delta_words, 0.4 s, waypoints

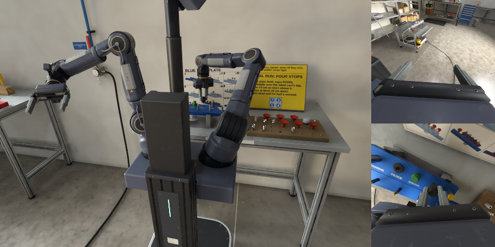R 86 484 1272, 0 100 0, 95 0 30, 24. L -538 312 771, 10 41 -91, -99 0 -11, 110. Base. Camera 608, -2 46 89, 100 4 0

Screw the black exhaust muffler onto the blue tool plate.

R right 1 down 10 tipaway 0 close 24 L right 0 B500500500
